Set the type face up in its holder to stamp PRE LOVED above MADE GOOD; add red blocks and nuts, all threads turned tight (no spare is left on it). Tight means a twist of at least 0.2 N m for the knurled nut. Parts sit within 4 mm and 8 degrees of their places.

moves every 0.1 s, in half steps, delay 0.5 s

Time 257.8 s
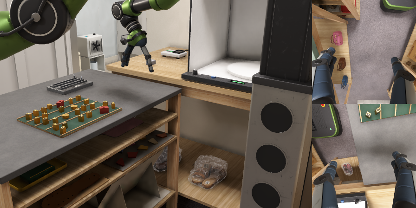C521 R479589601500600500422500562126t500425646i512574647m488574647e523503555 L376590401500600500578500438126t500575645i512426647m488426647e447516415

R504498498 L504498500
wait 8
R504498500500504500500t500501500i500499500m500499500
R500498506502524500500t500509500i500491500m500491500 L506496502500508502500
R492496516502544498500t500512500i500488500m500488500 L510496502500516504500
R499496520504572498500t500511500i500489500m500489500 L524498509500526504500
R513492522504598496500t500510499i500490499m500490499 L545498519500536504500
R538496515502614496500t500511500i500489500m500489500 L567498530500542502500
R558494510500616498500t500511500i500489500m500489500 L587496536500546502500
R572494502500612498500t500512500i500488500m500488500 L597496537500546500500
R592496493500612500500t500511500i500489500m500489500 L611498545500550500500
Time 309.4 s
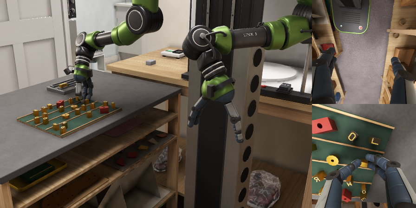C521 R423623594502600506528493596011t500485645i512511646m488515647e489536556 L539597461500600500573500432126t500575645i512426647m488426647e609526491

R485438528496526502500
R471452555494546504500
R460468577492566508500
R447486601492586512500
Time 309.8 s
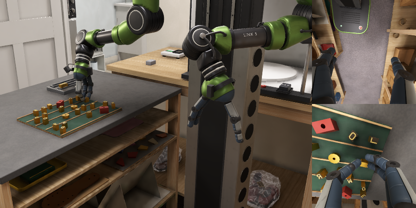C521 R422619594502600507528493596011t500485645i512511645m488515647e490536555 L539597461500600500573500432126t500575645i512426647m488426647e609526491

R439494618494600514500
R433498628496610516500
R432498630498614518500
R433498626501612520500
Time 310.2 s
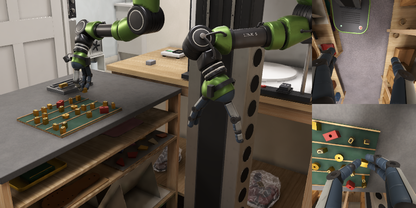C521 R418609602501600503549497587011t500485645i512511645m488515647e488536557 L539597461500600500573500432126t500575645i512426647m488426647e609526491

R437498618504606518500
R445500600506590516500
R454506579506572512500
R469516553506550508500
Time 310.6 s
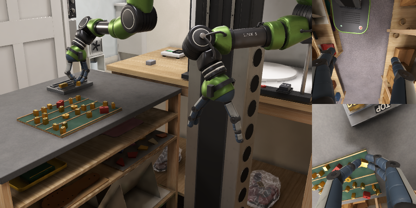C521 R409609619495600501586504551011t500485645i512511645m488515647e481535565 L539597461500600500573500432126t500575645i512426647m488426647e609526491

R481526533506530506500
R492528514504514502500
R498522504
R502512500
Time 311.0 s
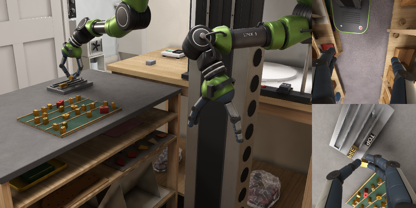C521 R398609639488599507599513494011t500485645i512511645m488515647e476534571 L539597461500600500573500432126t500575645i512426647m488426647e609526491

hold
hold
hold
hold
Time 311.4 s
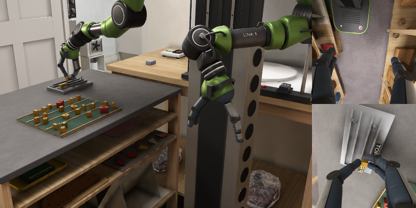C521 R395613645487598512596516477011t500485645i512511645m488515647e473533573 L539597462500600500573500432126t500575645i512426647m488426647e609526491

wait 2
R498498498496496496500
R498500498492494492500
R498506498492494492500
R500514500
R502520498
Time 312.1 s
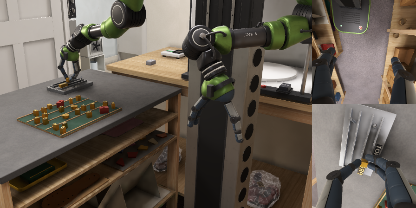C521 R395614645487598512596516477011t500485645i512511645m488515647e473533573 L539597461500600500573500432126t500575645i512426647m488426647e609526491

R502516500
R504512498
R504506498
R506506496498500498500
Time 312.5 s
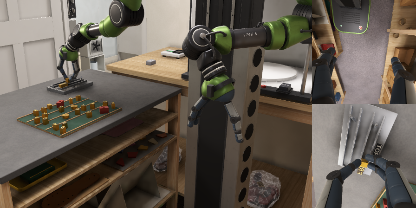C521 R394615644490599508597511479011t500485645i512511645m488515647e471532576 L539597462500600500573500432126t500575645i512426647m488426647e609526491

R504506496496500494500
R500508498490500486500
R496510500485500478500
R492512500481500475500t500505498m500497499
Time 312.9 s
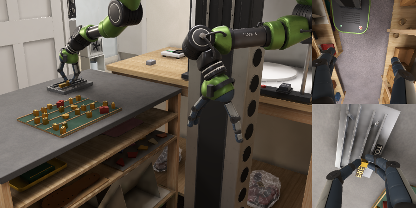C521 R394618644490599508597511479011t500485645i512511645m488514647e470532577 L539597461500600500573500432126t500575645i512426647m488426647e609526491

R492512500481500473500
R494508498485500478500
R498504496492500486500
Rt500502500m500494499
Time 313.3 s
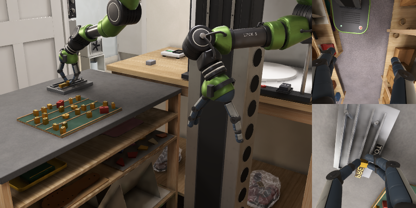C521 R394619645498600502598502479011t500484646i512511645m488514646e467530580 L539597461500600500573500432126t500575645i512426647m488426647e609526491

R502504494498500496500
hold
R502506496
hold
